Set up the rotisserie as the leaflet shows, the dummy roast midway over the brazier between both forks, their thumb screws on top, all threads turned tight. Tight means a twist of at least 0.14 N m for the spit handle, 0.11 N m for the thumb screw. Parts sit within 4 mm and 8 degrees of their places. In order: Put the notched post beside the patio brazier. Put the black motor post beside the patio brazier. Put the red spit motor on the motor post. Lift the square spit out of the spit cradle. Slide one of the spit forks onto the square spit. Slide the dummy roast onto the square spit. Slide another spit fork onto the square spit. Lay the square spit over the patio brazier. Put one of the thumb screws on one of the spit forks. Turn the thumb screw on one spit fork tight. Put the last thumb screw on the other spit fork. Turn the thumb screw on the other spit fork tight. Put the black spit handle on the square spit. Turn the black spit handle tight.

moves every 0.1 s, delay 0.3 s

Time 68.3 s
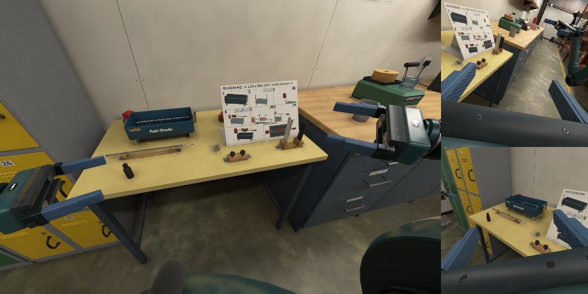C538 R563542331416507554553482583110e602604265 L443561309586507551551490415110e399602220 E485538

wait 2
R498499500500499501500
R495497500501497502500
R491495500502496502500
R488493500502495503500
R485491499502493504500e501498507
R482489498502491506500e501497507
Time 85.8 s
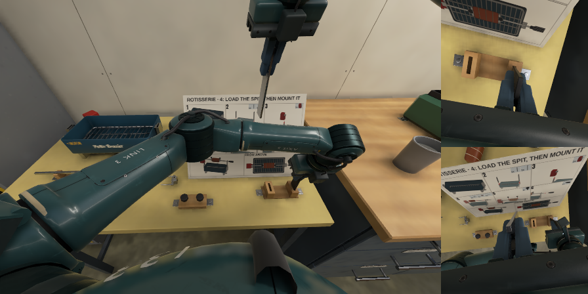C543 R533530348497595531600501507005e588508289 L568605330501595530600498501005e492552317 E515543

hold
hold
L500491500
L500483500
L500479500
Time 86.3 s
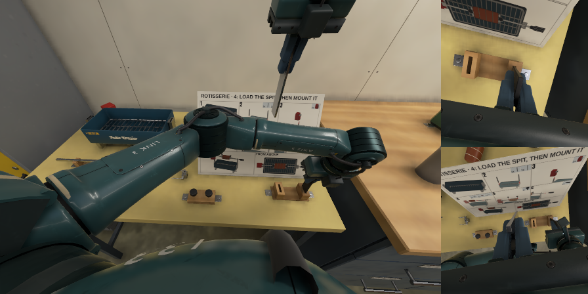C544 R539530347499595531600501502005e591508285 L573605327503595530600498496005e496551317 E518544

L498479498
L487476486
L474475475
L462475477e473485518
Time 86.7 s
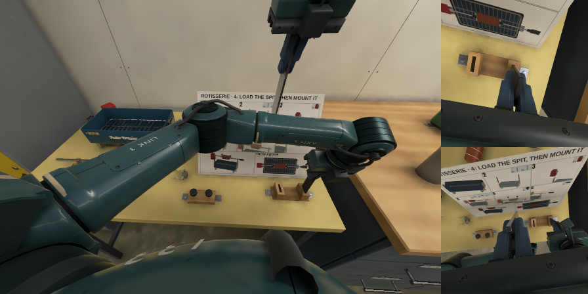C544 R539530347499595531600501502005e591508285 L573600327503595530600498496005e496549318 E518544

L455476485e467478520
L450478493e460470519
L448479498e456472517
L448481501e454472513
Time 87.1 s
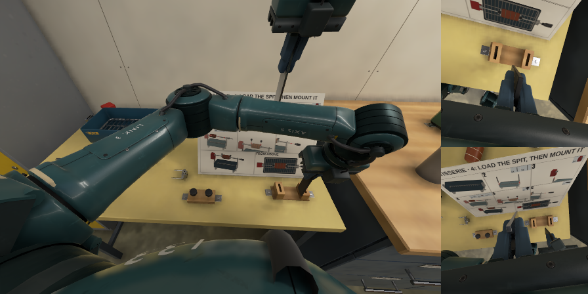C544 R539530347499595531600501502005e591507285 L563589319504595531600497496005e489543323 E518544

L449481504e453478510
L448483506e451486507
L449483508
L449483511
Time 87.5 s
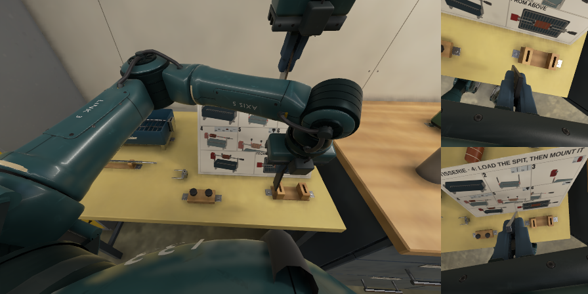C544 R539529347499595531600501502005e591507285 L542579317504595531600497496005e470531330 E518544

L450484512
L450485514
L450485515
L451484517
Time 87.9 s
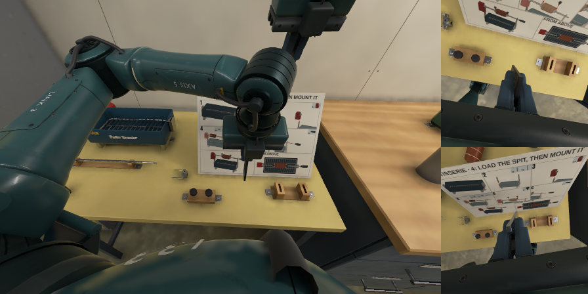C544 R539529347499595531600501502005e591507285 L517571321504595531600497496005e448527332 E518544

L451485519500499501500
L452486522
L454486524
L456487527
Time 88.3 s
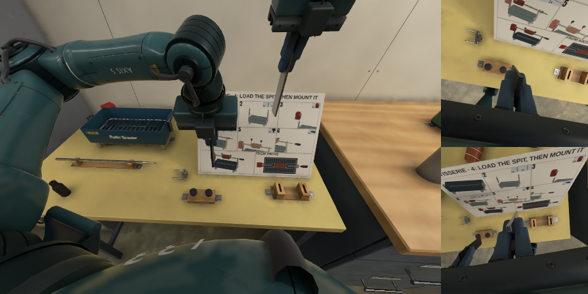C544 R539529347499595531600501502005e591507285 L495565328504595531600497496005e424527327 E518544

L460488532500500500500e467503476
L469490539
L479492541
L489496528
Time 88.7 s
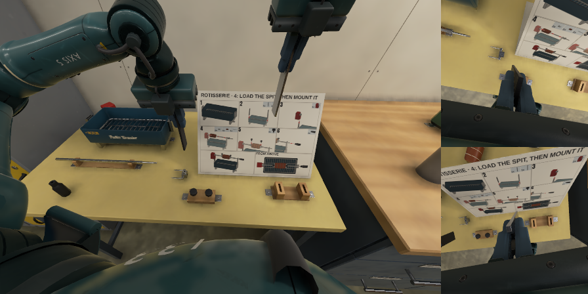C544 R539529347499595531600501502005e591507285 L478560337503595530600498497005e404529317 E518544

L496498510
hold
hold
L501500500
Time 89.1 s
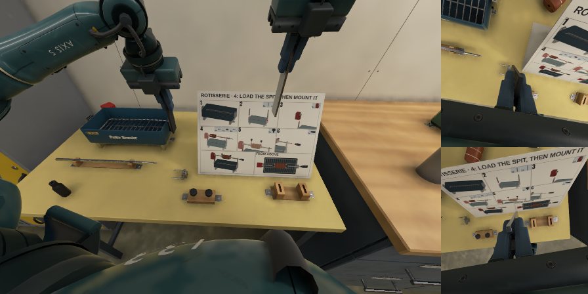C544 R539530347499595531600501502005e591507284 L467557352503595530600498497005e399530312 E518544

hold
L501500500
hold
L501500500
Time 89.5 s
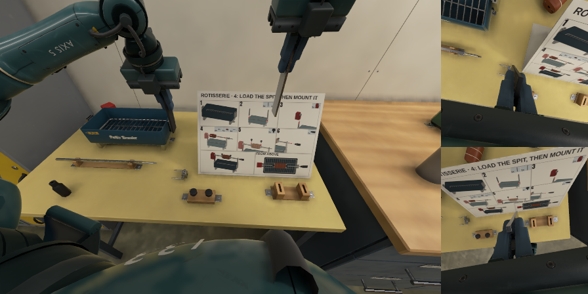C544 R539530347499595531600501502005e591507285 L467556352503595530600498497005e399530312 E518544

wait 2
L500499499
B500501500
B500503500
B500507499
B500510499
B500514499
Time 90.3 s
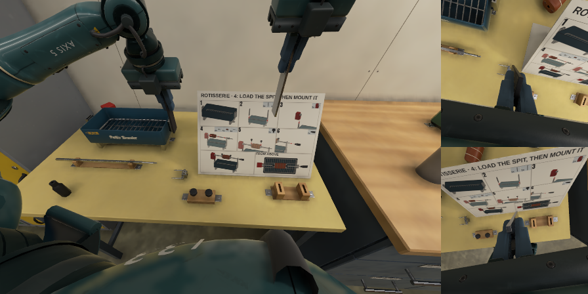C544 R539530347499595531600501502005e591507285 L468557352503595530600498497005e399530313 E518544

B501517498
B501520497
B501522497
B501525498
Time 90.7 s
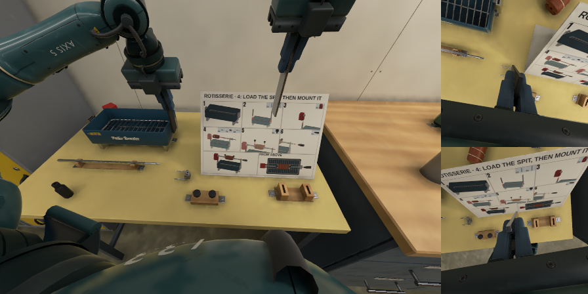C544 R539530347499595531600501502005e591507285 L468557352503595530600498497005e399530312 E518544

B501528498
B501531497
B501533496
B502534496
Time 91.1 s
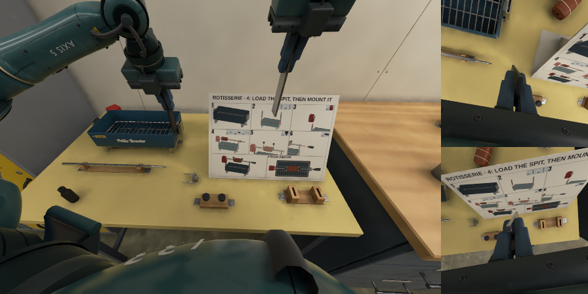C544 R539530347499595531600501502005e589507285 L468557352503595530600498497005e398530313 E518544

B502535496
B501537496
B501538496
B502539496
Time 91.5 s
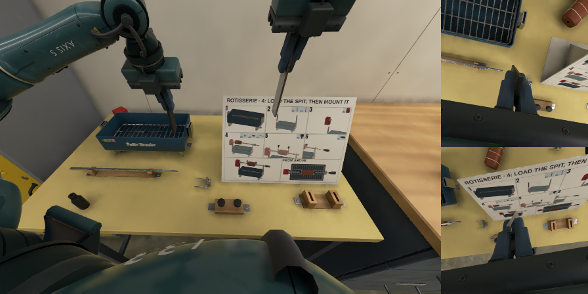C544 R539530347499595531600501502005e591507285 L468557352503595530600498497005e399530313 E518544

B502539496
B501539496
B501539496
B502539496
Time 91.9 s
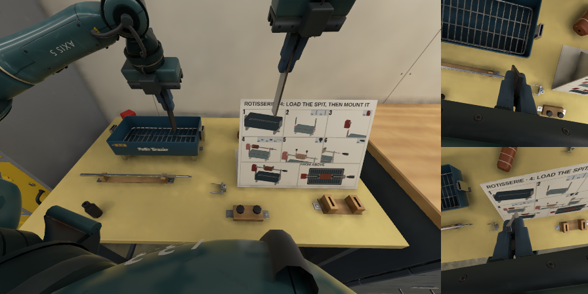C544 R539529347499595531600501502005e591507285 L468556352503595531600498497005e399530313 E518544

B502538496
B502537496
B501534496
B501532496
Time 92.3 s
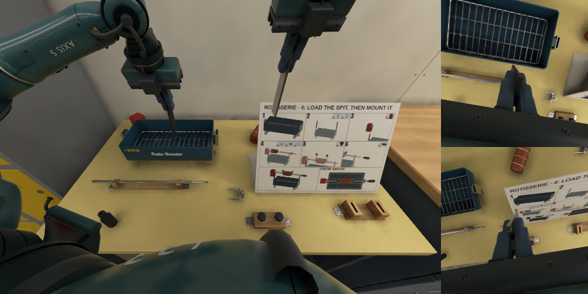C544 R539529347499595531600500502005e591507285 L468556352503595530600498497005e399530313 E518544

B501531496
B501529497
B501526498
B501524498
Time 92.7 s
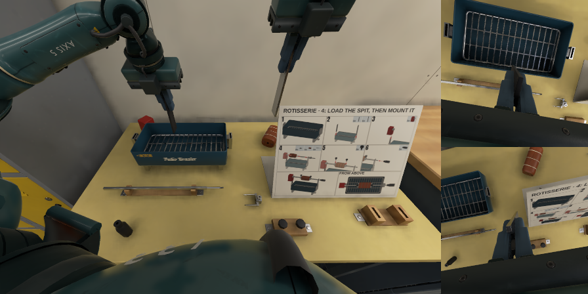C544 R539530347499595531600500502005e591507285 L468557352503595530600498497005e399530313 E518544

B501521498
B501517498
B501514498
B500511498
